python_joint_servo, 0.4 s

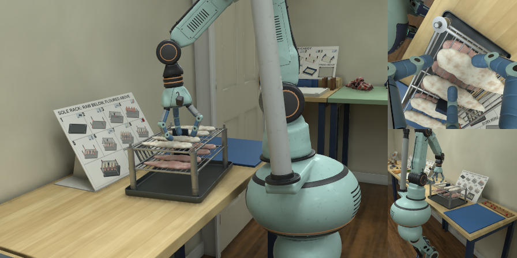R joints -29 -4 132 -2 52 21, 244 146 192, -10 -1 -99, 98 16 -10, 63, tips 0 -39 141, 34 20 141, -34 20 141. Torso joints 286. Base. Camera -392 1195 495, 48 -85 -23, -88 -48 -4
arm.servo_j([-0.507, -0.072, 2.300, -0.030, 0.899, 0.368])
arm.gripper.move(0.063)
arm.move_thumb(0.000, -0.039, 0.141)
arm.move_index(0.034, 0.020, 0.141)
arm.move_middle(-0.034, 0.020, 0.141)
torso.move(0.286)
base.move(0.000, 0.000, 0.000)

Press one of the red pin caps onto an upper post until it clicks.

arm.servo_j([-0.536, -0.164, 2.333, -0.072, 0.871, 0.421])
arm.move_middle(-0.035, 0.020, 0.142)
